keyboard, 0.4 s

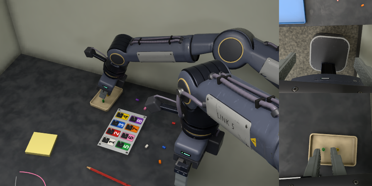R -123 874 866, -30 93 19, 32 -9 94, 18. L 100 642 429, 0 100 0, 47 0 88, 110. Camera 928, -1 71 70, 100 1 0

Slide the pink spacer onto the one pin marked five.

R> d23 r5 s5 i3 q12 l11
